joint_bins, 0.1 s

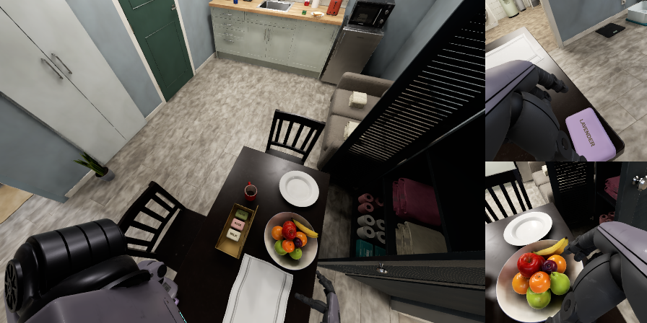R joints -29 5 126 29 -58 29, 332 -181 308, 5 66 -75, 96 -25 -16, 96, tips 15 -12 123, 26 105 124, 5 106 125, -16 106 122, -40 102 103. L joints -51 8 85 58 -57 -110, -146 198 74, -30 -7 -95, -21 98 0, 72, tips 15 12 123, 26 -105 125, 5 -43 75, -11 -40 66, -27 -38 59. Torso joints 721. Base. Camera 209 48 1070, 38 37 -85, 70 -71 0

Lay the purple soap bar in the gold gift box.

128 128 128 128 128 128 255 128 128 128 128 128 128 128 128 128 128 128 128 128 128 128 131 127 122 130 130 125 189 128 128 128 128 128 128 128 128 128 128 128 128 128 128 128 128 128 128 128
